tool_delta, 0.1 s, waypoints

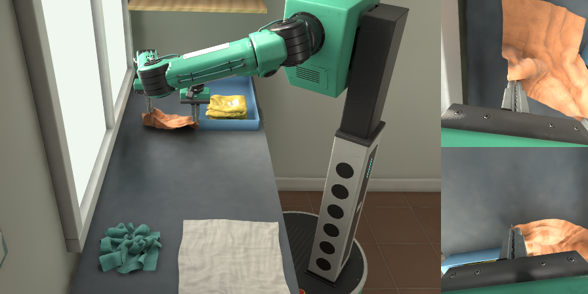R -67 876 1515, 1 100 0, -100 1 -2, 2. L -248 873 1572, 1 100 -1, 100 -1 3, 2. Base. Camera 1782, 2 55 83, 100 -3 0

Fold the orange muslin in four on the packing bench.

R497499500500500500499 L503501500500500501502 B483525527
